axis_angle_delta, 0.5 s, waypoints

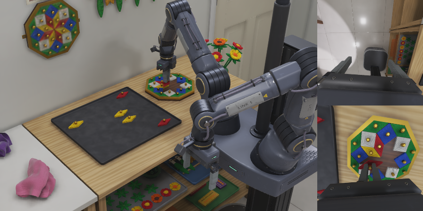R -64 -669 75, 0 1 -100, -95 -32 0, 11. L 422 140 280, 0 0 -100, 0 -100 0, 110. Base. Camera 1110 868 1189, -49 -67 -55, -81 59 0

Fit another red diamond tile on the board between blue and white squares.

right position: -0.2 -0.1 -1.2; rotation: -0.60 0.56 -0.57 0.2; gripper: 0.7
left position: 0.0 0.0 0.0; rotation: -0.71 -0.70 -0.04 0.1
base: 0.0 0.0 0.0
